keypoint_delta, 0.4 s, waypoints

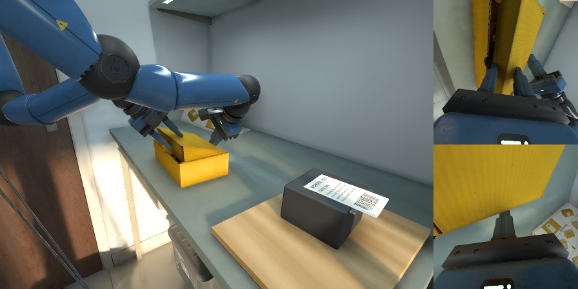R -8 229 657, -37 80 47, -50 -60 63, 0. L -127 194 581, 55 77 33, 66 -64 40, 36. Base. Camera 298, 0 34 94, 100 -1 0

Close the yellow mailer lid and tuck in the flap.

R499502500500500498500500498 L497509499502496499509493504 B500500500
